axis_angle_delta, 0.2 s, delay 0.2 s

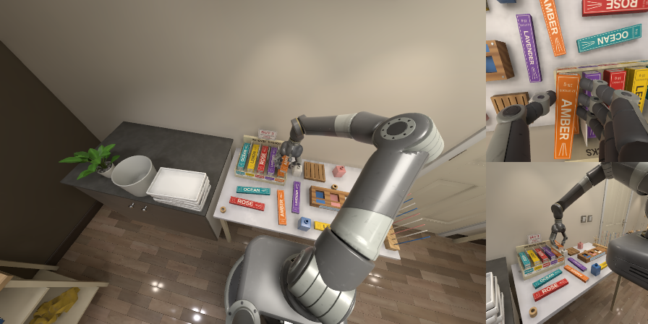R 622 58 185, -5 4 -100, 14 99 3, 38, tips 0 -31 176, 30 30 177, 0 30 178, -30 29 178. Base. Camera 13 173 950, 59 14 -79, 22 -97 0

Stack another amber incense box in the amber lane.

position: 0.6 0.7 -0.4; rotation: -0.01 0.00 1.00 9.0; gripper: 2.3; thumb: 0.0 0.6 -0.1; index: 0.0 -0.3 -0.1; middle: 0.0 -0.3 -0.1; ring: 0.0 -0.4 -0.1
base: 0.0 0.0 0.0
